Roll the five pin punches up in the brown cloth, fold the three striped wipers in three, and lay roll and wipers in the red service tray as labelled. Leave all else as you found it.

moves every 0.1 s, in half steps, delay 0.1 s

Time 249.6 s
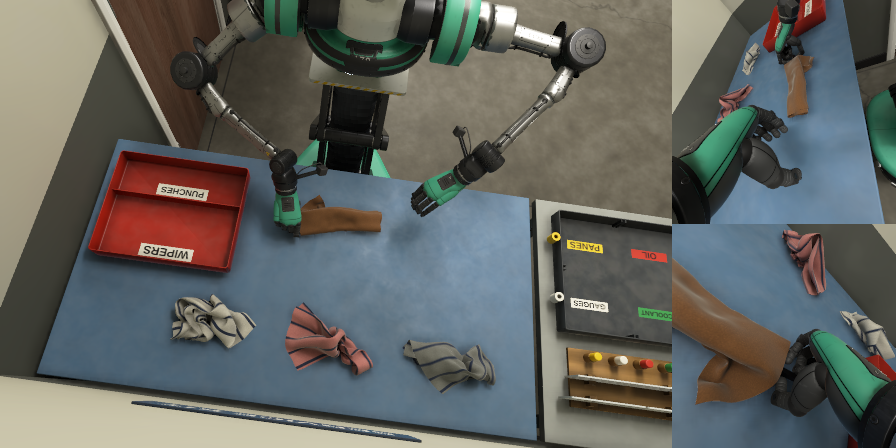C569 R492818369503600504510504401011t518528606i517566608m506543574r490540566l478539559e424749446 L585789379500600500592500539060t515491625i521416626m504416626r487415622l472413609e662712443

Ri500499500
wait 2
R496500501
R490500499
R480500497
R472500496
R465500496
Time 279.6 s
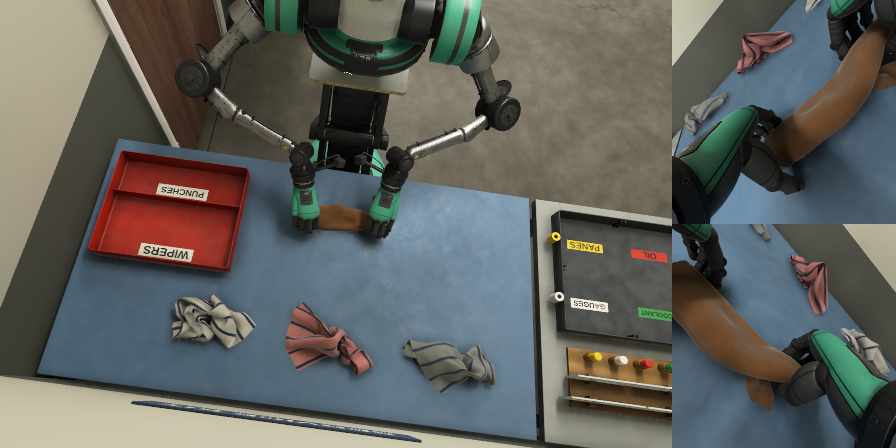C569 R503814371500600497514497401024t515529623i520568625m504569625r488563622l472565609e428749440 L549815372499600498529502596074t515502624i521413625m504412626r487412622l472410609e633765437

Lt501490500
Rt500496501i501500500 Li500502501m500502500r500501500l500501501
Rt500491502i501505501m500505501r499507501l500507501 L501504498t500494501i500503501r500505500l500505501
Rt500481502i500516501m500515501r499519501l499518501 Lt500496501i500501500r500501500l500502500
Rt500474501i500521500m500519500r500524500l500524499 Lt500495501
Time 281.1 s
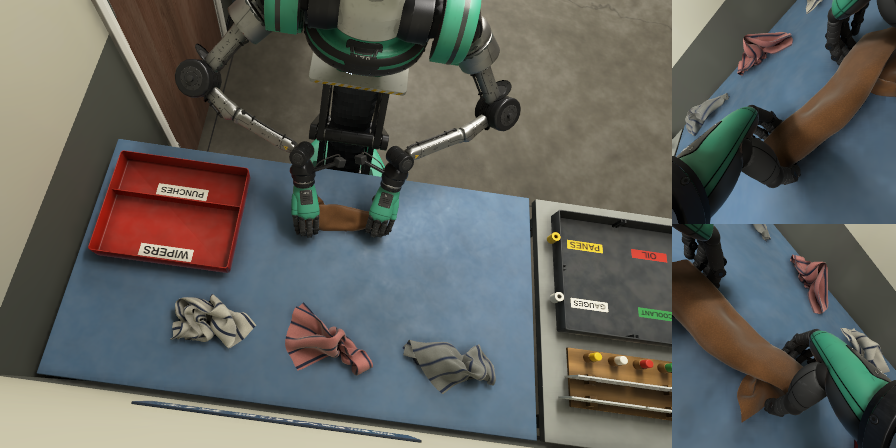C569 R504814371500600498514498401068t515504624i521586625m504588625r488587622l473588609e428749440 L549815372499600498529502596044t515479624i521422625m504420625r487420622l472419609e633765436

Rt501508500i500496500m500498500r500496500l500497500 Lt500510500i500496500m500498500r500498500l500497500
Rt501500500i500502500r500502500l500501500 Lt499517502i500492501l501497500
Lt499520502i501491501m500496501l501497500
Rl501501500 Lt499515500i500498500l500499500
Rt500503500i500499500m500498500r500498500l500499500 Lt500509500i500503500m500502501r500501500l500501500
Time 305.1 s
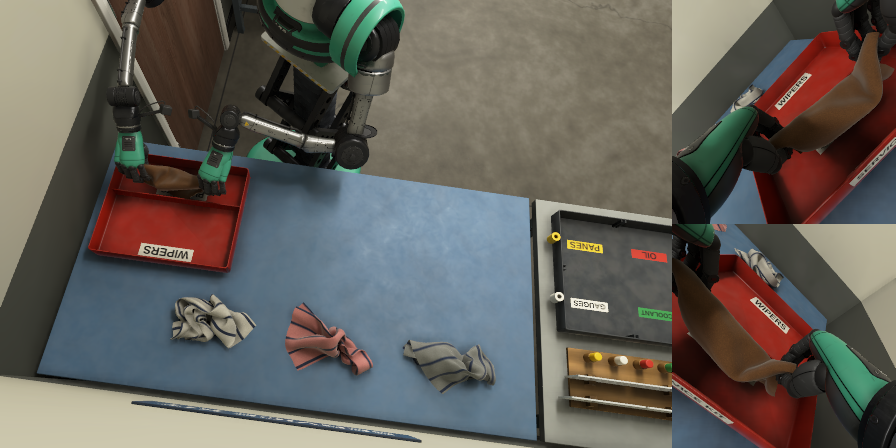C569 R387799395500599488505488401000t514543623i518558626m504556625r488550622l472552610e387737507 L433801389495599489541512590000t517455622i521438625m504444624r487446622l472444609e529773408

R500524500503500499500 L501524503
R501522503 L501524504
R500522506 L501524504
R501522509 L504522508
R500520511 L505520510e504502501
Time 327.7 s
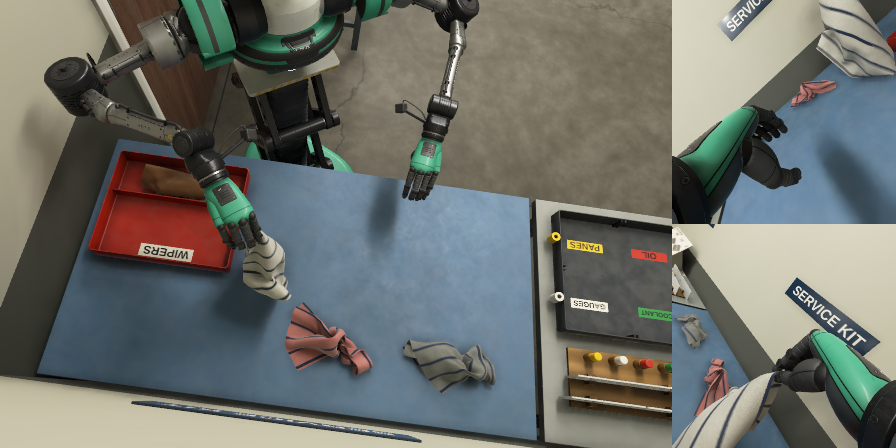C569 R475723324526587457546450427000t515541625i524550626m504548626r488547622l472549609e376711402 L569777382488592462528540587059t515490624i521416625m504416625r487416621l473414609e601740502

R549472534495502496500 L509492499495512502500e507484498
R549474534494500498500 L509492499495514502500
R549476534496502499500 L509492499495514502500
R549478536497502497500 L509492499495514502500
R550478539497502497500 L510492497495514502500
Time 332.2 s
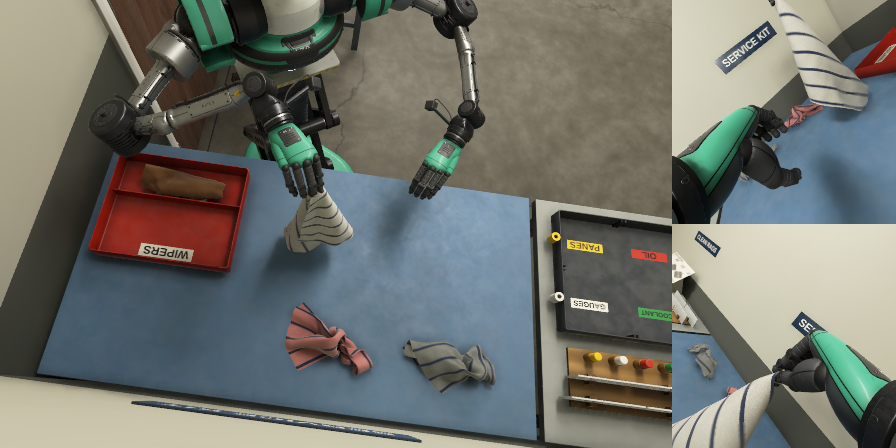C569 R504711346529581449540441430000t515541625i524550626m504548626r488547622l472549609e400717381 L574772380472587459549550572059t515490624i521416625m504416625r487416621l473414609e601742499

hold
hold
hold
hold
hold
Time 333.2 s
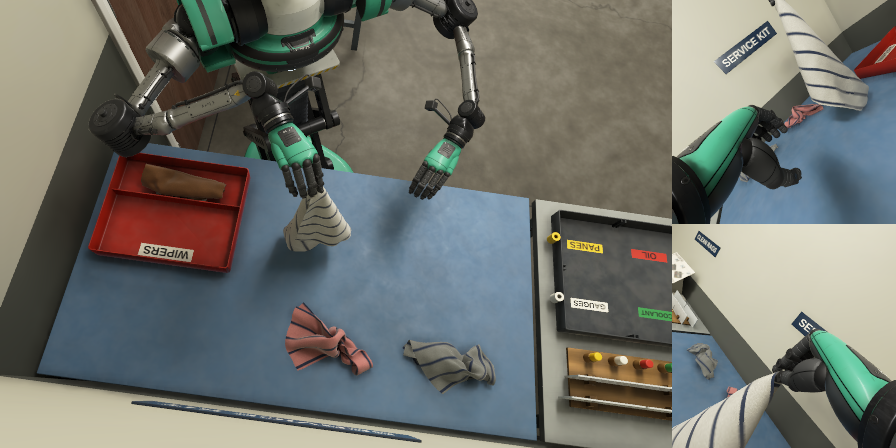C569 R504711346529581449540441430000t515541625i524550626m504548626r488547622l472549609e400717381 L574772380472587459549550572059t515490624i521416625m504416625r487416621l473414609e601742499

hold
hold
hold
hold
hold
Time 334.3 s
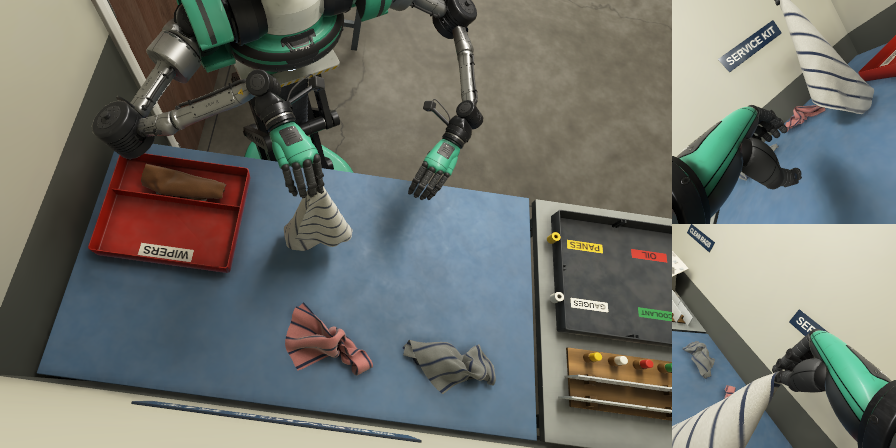C569 R504710346526582448537442427000t515542625i524550626m504548626r488547622l472549609e402717380 L573772380469585458543552573059t515490624i521416625m504416625r487416621l473414609e600742499

R503490497502516501500e535488485 L490504499500486517500
R505492498504516501500e535486485 L488504498500486519500
R506492496504516501500 L488502498500486519500
R504492495504516501500 L488502498500486519500
R504494495502516501500 L486504497500486519500
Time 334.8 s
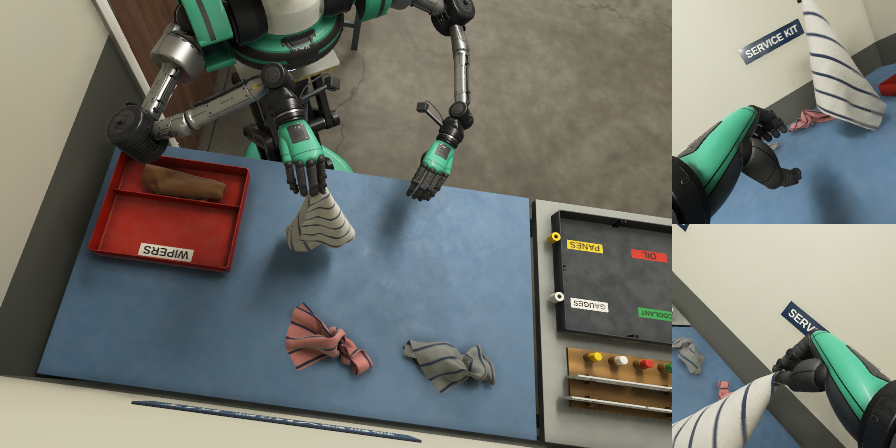C569 R505708345518583447527444421000t515542625i524550626m504548626r488547622l472549609e410715376 L570773379461579453525558578059t515490624i521416625m504416625r487416621l473414609e600743502

R506494496502516501500 L486506497500486519500
R506494496504516501500 L486504497500486519500
R506494496504516501500 L486504497500486517500
R506496494503516503500 L486504497500486517500
R505496493501516503500 L485506499500486517500
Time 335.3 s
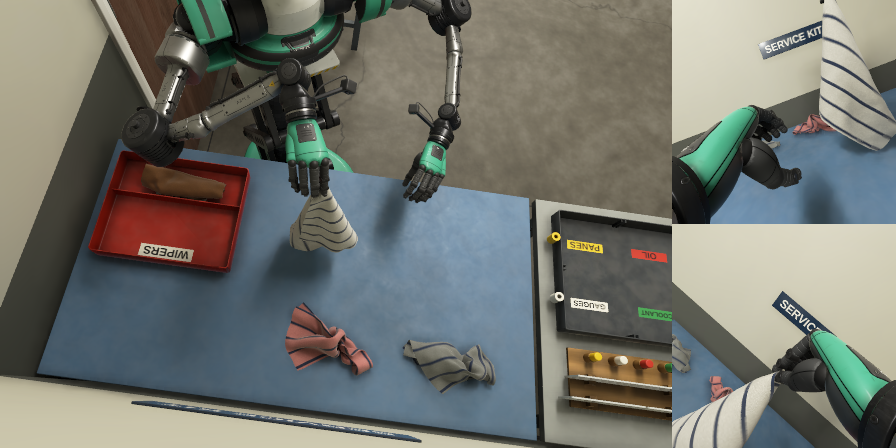C569 R506707344510585448516447417000t515542625i524550626m504548626r488547622l472549609e419713373 L566774378455572448505560579059t515490624i521416625m504416625r487416621l473414609e598745504

R506496494502516501500 L484504498500486519500
R506496494503518499500 L484504497500486519500
R506496494504520499500 L484506497500486519500
R506498494504520499500e533478497 L482506496500486517500
R509498493504522499500e517442500 L482504498500486517500
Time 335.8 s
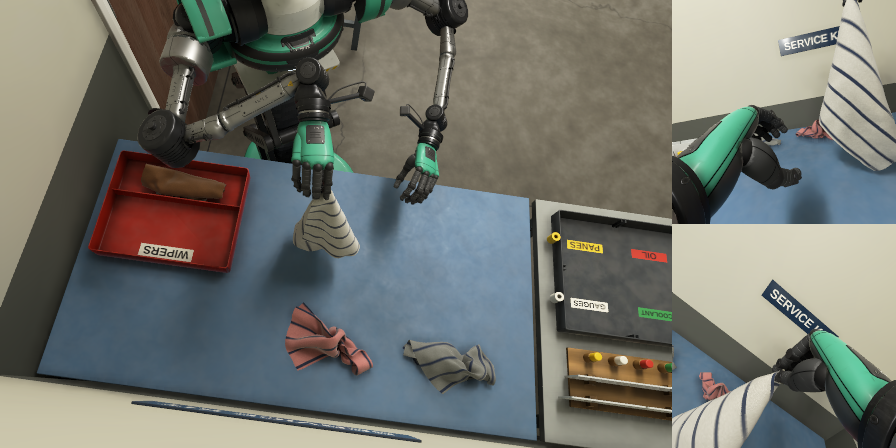C569 R508706342501586449502449414000t515542625i524550626m504548626r488547622l472549609e428711372 L562775377451564442485560579059t515490624i521416625m504416625r487416621l473414609e597747506

R510498491503522499500e511418504 L482504496500486519500
R508496490503522499500e513416511 L480506497500486519500
R508498490504522499500e519426513 L478506497500486519500
R508494490504522499500e524432515 L479504495500486517500
R508500490504522499500e526444516 L479510495500486517500
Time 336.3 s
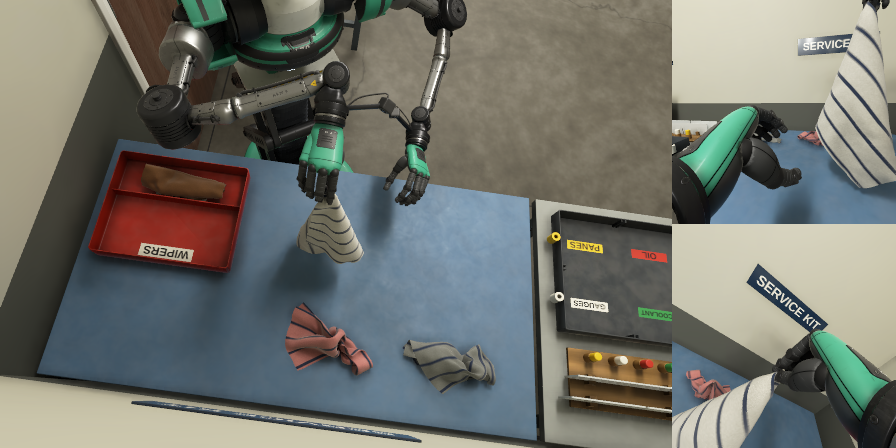C569 R509706339492588453485452414000t515542625i524550626m504547626r488547622l472549609e433693373 L557776376449556435465556575059t515490624i521416625m504416625r487416621l473414609e596748505

R510494489503522499500e530448517 L480502495500486519500
R510498489504522499500e530456517 L478506497500486519500
R508498490504522499500e534460518 L478508497500486517500
R508498490505520498500e534464518 L479506495500486517500
R508498490503520499500e534470518 L479506495500486519500
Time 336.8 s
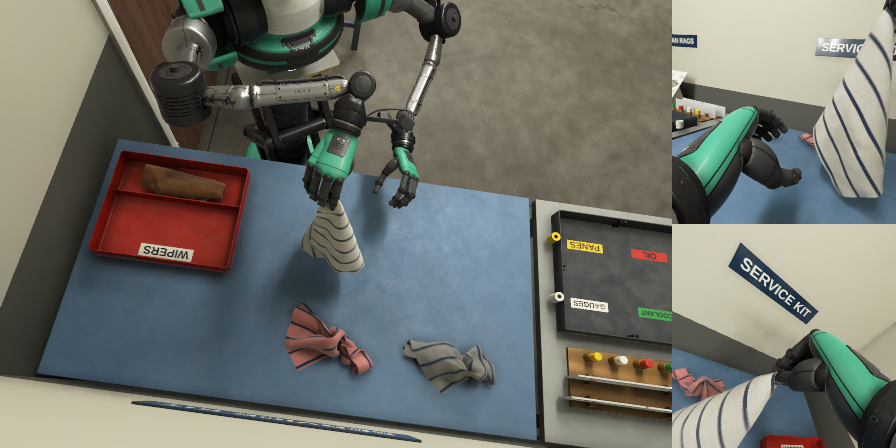C569 R511706337483589458468455417000t515542625i524550626m504547626r488547622l472549609e441680378 L551778374449548428447548570059t515490624i521416625m504416625r487416621l473414609e593753503

R508498490503520499500e534474518 L479506495500486519500
R508498490503520499500e538478518 L479506495500486519500
R508498490503520497500e535482516 L480506495500486517500
R507500492503518497500e531488515 L480506497500486517500
R505500491503516499500e529490514 L480506497500486519500
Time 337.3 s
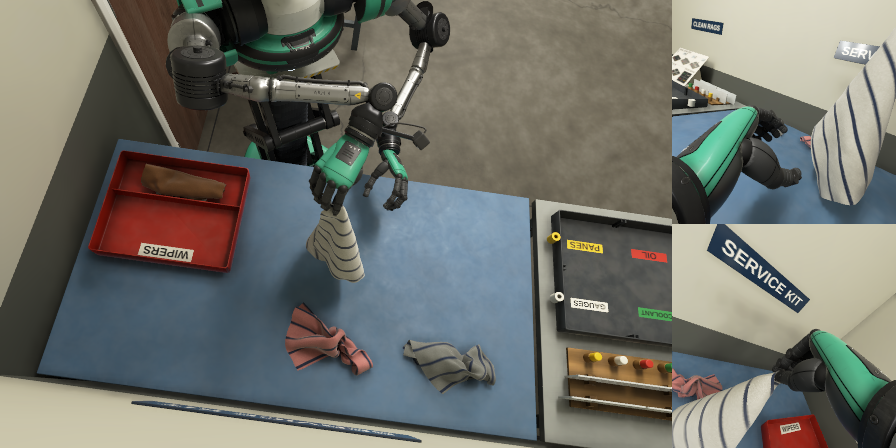C569 R513706334478591465451459423000t515542625i524550626m504547626r488547622l472549609e452673383 L546779373452539421430537561059t515490624i521416625m504416625r487416621l473414609e586761501

R505500491503516499500e529492514 L482506496500486519500
R505498491503516497500e530494512 L483506494500486517500
R506500494503516497500e531496513 L482506496500486517500
R506500494501516498500e531496515 L482506496500486519500
R505498491501516498500e533498516 L482506496500486519500
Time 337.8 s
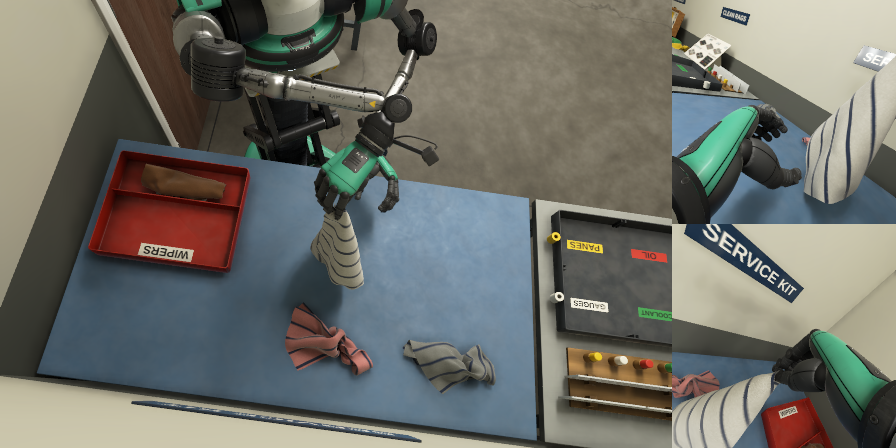C569 R515706332474592471440461430000t515542625i524550626m504547626r488547622l472549609e460672387 L541781371457531415418525551059t515490624i521416625m504416625r487416621l473414609e578769500

R505500491503516499500e535500516 L480506495500486519500
R505502491503516497500e533504514 L479508495502486520500
R505502491501516496500e533504514 L479508493500486517500
R505504491501516498500e535510514 L477508492500486517500
R505502491503516499500e538512518 L475508491500486519500
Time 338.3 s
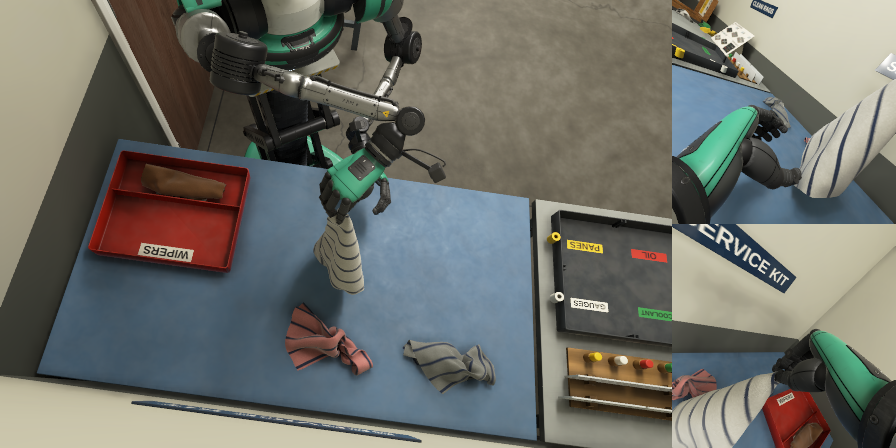C569 R516707330473593476430464438000t515542625i524550626m504547626r488547622l472549609e467672390 L537782370463525411410512541059t515490624i521416625m504416625r487416621l473414609e570774498

R505502493503514499500e539512516 L474508491500486517500
R505508493501514498500e535516514 L470508489500488513500
R505516493501512498500e531522509 L469510487501492509500
R505518493501508498500e522520503 L472508488
R502514494500504500500 L481504489
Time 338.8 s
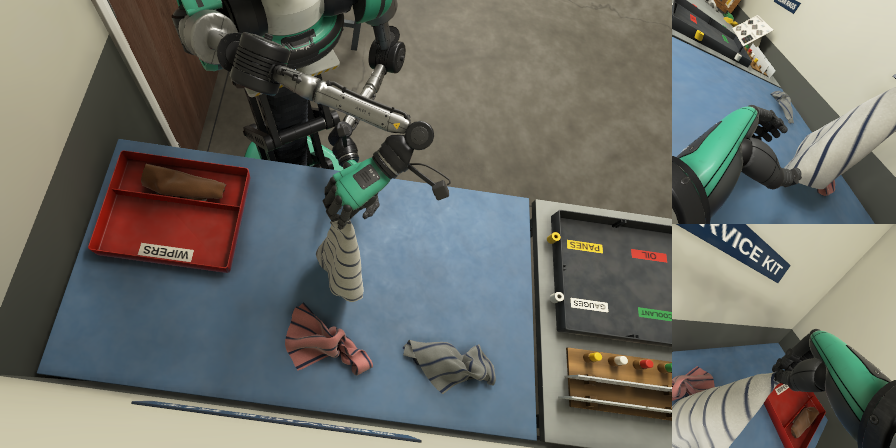C569 R517710328471594481423466447000t515543625i524551626m504547626r488547622l472549609e476677394 L530784367469521407405501532059t515490624i521416625m504416625r487416621l473414609e559779494

R501510498 L489502494
hold
hold
hold
hold
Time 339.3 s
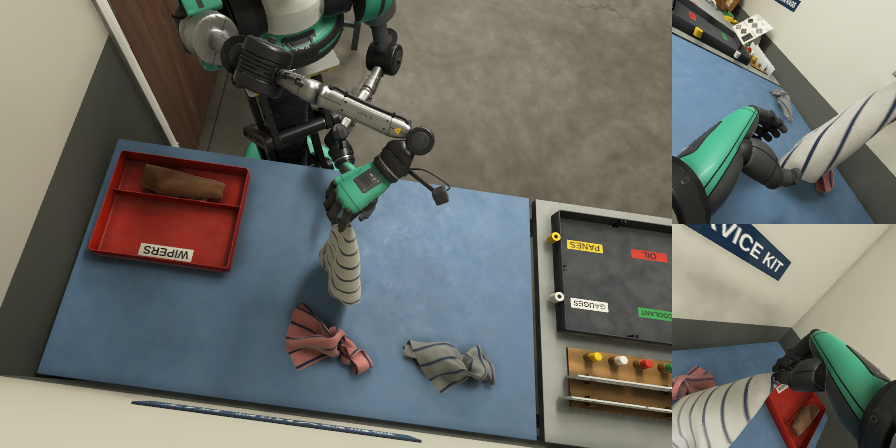C569 R517711328471594481422465448000t515543625i524551626m504547626r488547622l472549609e478678394 L528785365469521407405501532059t515490624i521416625m504416625r487416621l473414609e556780492

hold
hold
hold
R499498502500502500500
hold
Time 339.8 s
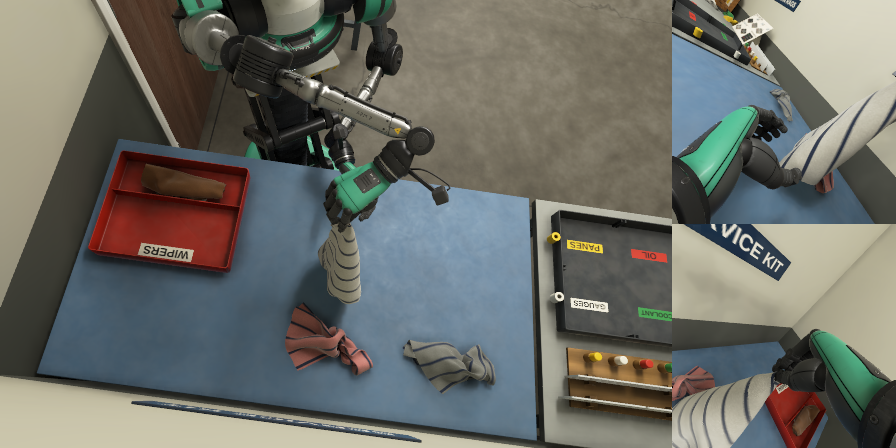C569 R517711328471594481422465448000t515543625i524551626m504547626r488547622l472549609e478678394 L528785365469521407405501532059t515490624i521416625m504416625r487416621l473414609e556780492

hold
R500500500
hold
hold
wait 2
R500496500500498500500 L503498503501502498500
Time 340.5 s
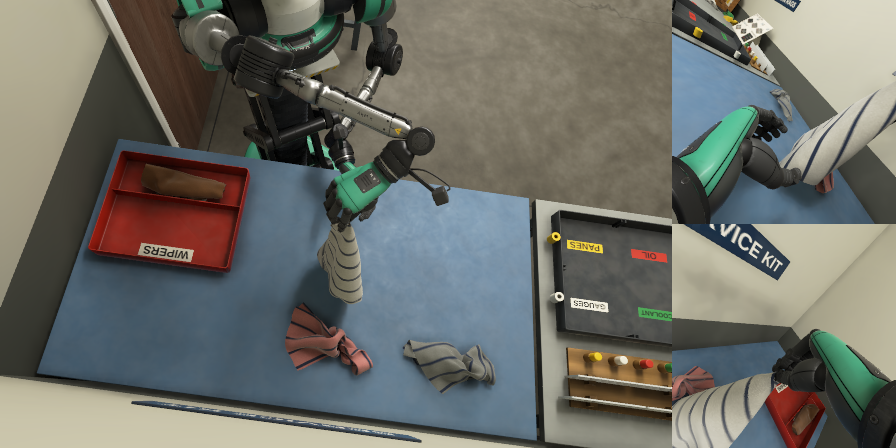C569 R517711328471594481422465448000t515543625i524551626m504547626r488547622l472549609e478679394 L528785365469521407405501532059t515490624i521416625m504416625r487416621l473414609e556780492

R497494501 L509496505500504494500
R493490502500496500500 L519492507500510487500
R490486503501494498500 L526488509502514482500
R490484505501494498500 L531486513503516478500
R488484504500494500500e469484491 L533486514503516478500
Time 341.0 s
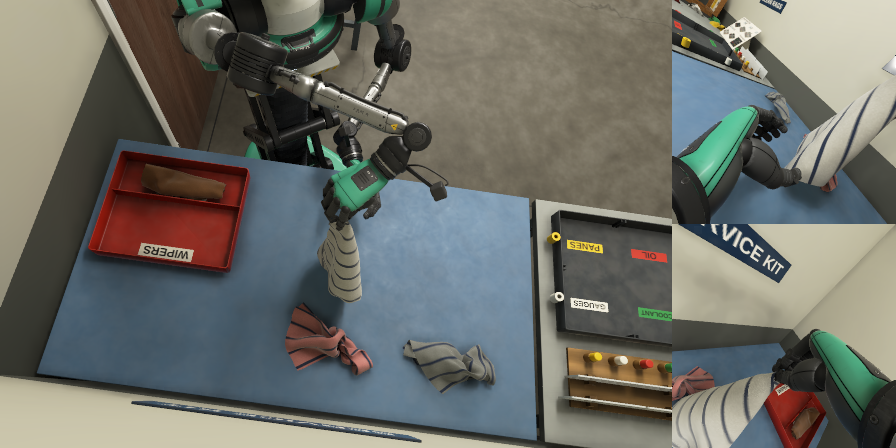C569 R516709328472594480423466445000t515543625i524551626m504547626r488547622l472549609e475676393 L532784367464526410409509539059t515490624i521416625m504416625r487416621l473414609e563778494

R485486505500492500500 L534488512503516478500
R482488504500492500500 L536488513504516476500
R479494505500492500500 L538486513504516476500
R478498507500490500500 L540486514503516478500
R476498509501488498500 L540486514503516478500
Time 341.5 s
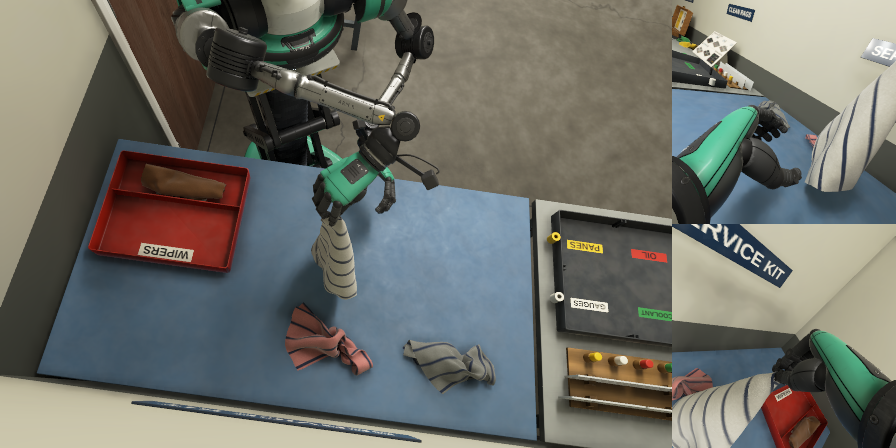C569 R512707329473594478428466440000t515543625i524550626m504547626r488547622l472549609e466671391 L541781371458537417419526553059t515490624i521416625m504416625r487416621l473414609e578769498

R471496511501488498500 L542486513503516478500
R464496511500488500500 L542486513504516476500
R462498512500486500500 L544486513504516476500
R460500511502486501500 L544486513503518478500
R459498513502486501500 L547486512503518478500
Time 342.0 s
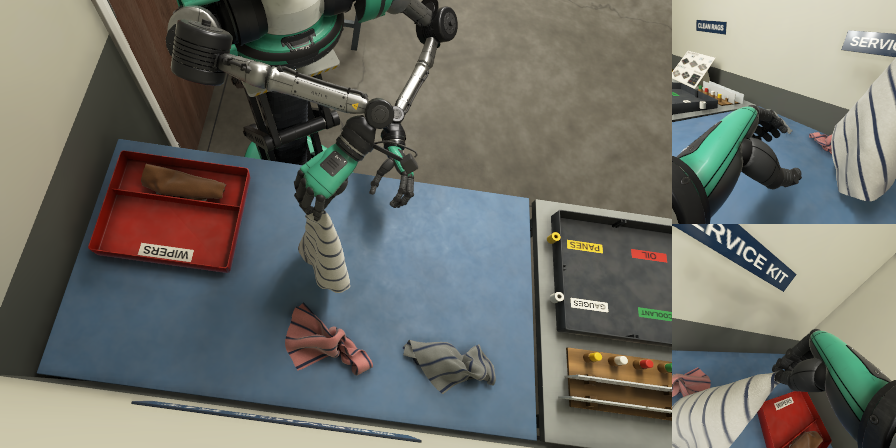C569 R504706332477594475435466432000t515543625i524550626m504547626r488547622l472549609e452665389 L552778375455549425434539565059t515490624i521416625m504416625r487416621l473414609e591755502

R459498513500488500500 L549486513503516478500
R460498511500488500500e442486507 L549488513504516476500
R463498510500488500500 L546490514504516476500
R464500511502486501500 L546490514503516478500
R466500512502488501500 L547490512503516478500
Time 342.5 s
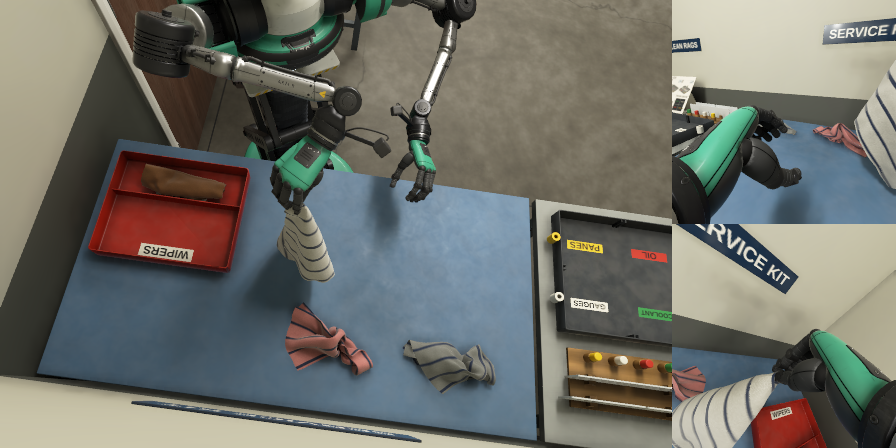C569 R494706335480594473444466425000t515543625i524550626m504547626r488547622l472549609e437662389 L564775378456561434454548575059t515490624i521416625m504416625r487416621l473414609e600741506

R469498510500488500500e452506498 L549490513503516478500
R471500509499490502500 L549492513503516478500
R472500507499490502500 L550492513503516478500
R471500509500490500500 L550492513504516476500
R471500509500490500500 L552492514504516476500
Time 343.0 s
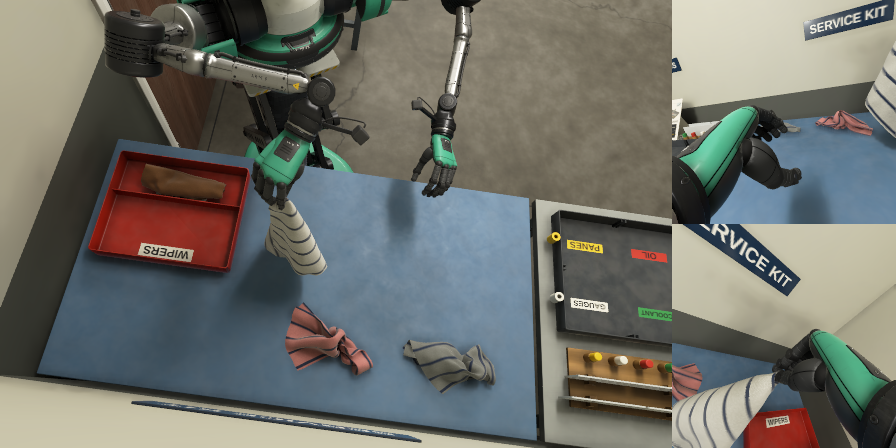C569 R485706337483594470453466419000t515543625i524550626m504547626r488547622l472549609e422663390 L579774383461573444478552582059t515490624i521416625m504416625r487416621l473414609e604729509

R471502509500490500500 L553492512503516478500
R474504508500490500500 L551494511503518478500
R477504507500490500500 L550494513504516476500
R478504507502490501500 L549494513504516476500
R481504506500490500500 L545496511503516478500
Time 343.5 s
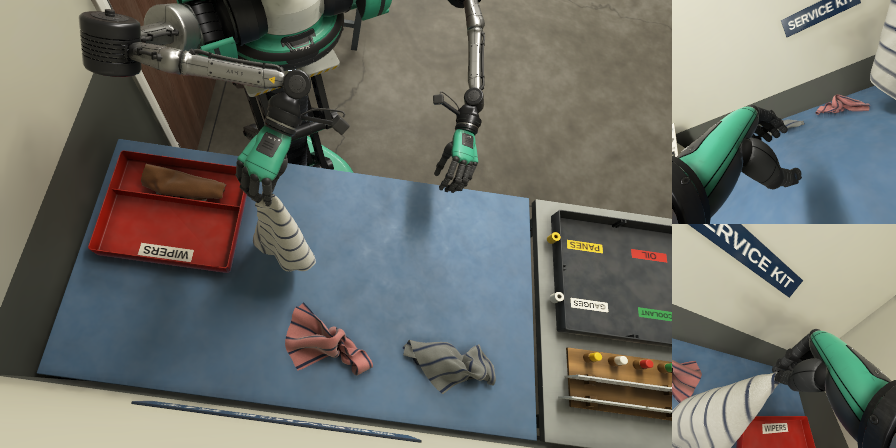C569 R479707339485594469459466415000t515543625i524550626m504547626r488547622l472549609e413665391 L591772386468581451499551586059t515490624i521416625m504416625r487416621l473414609e604725511

R482504504500490500500 L543496511503516478500
R486506504500492500500 L538496511503516478500
R489508502500494500500 L535496510503516478500
R491514501 L528498510503516478500
R493518502 L525500509503514478500
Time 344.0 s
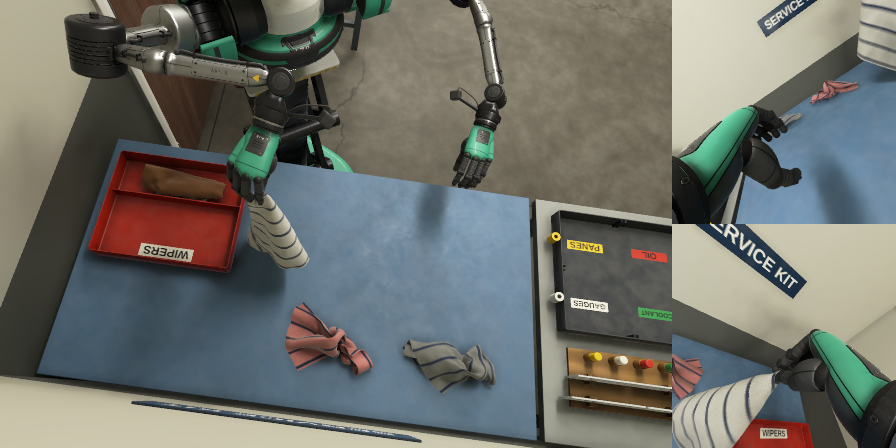C569 R475709340488594468466466413000t515543625i524550626m504547626r488547622l472549609e406668392 L601772389478588458522547586059t515490624i521416625m504416625r487416621l473414609e605724510

R496518501 L517500506502512484500
R498510499 L511498504501508490500
R500504500
hold
hold
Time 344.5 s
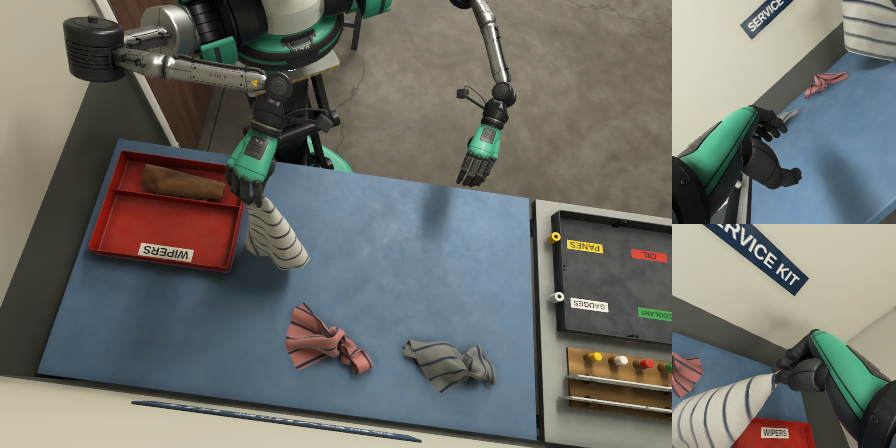C569 R475712340488594468466466413000t515543625i524550626m504547626r488547622l472549609e405669392 L605772390484591461533542584059t515490624i521416625m504416625r487416621l473414609e605724509

hold
hold
L500500500
hold
hold
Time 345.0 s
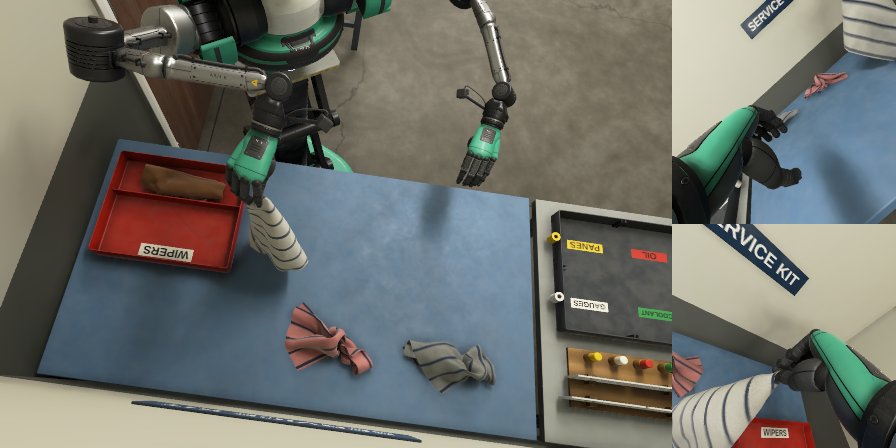C569 R475712340488594468466466412000t515543625i524550626m504547626r488547622l472549609e405669392 L605772390484591461533542584059t515490624i521416625m504416625r487416621l473414609e605724509

hold
hold
hold
hold
hold
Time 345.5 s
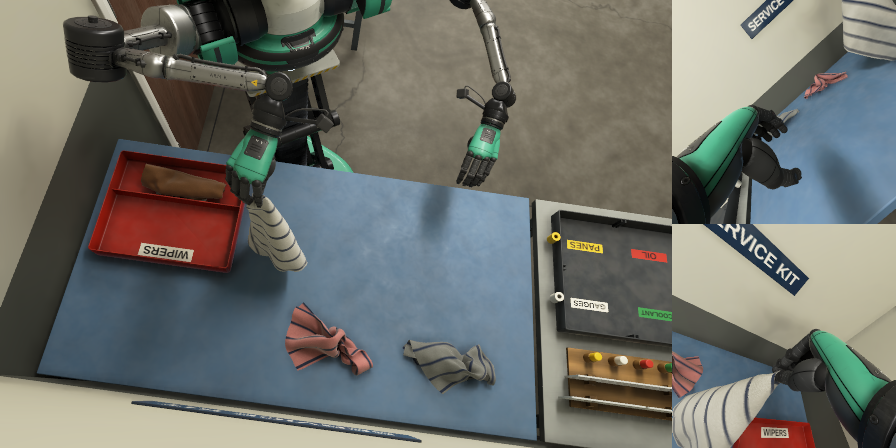C569 R475712340488594468466466413000t515543625i524550626m504547626r488547622l472549609e405669392 L605772390484591461533542584059t515490624i521416625m504416625r487416621l473414609e605724509

hold
hold
hold
hold
hold
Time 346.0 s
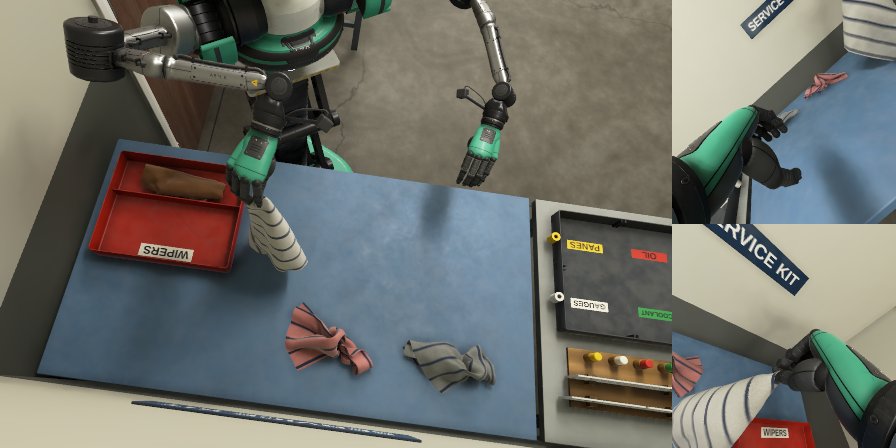C569 R475712340488594468466466413000t515543625i524550626m504547626r488547622l472549609e405669392 L605772390484591461533542584059t515490624i521416625m504416625r487416621l473414609e605724509

hold
hold
hold
hold
hold
